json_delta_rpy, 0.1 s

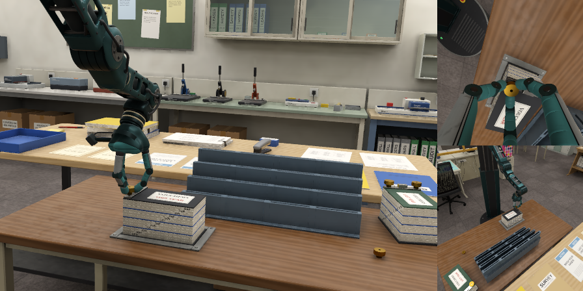R 467 169 131, 0 -1 -100, 97 24 0, 20, tips 0 -16 152, 17 10 152, -17 10 152. Base. Camera -289 -651 461, 80 58 -19, 59 -80 4

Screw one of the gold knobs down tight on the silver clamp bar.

{"arm": {"position": {"x": 0.0, "y": 0.8, "z": -0.2}, "rotation": {"roll": -0.1, "pitch": -0.3, "yaw": -11.7}, "grip": 0.04}}
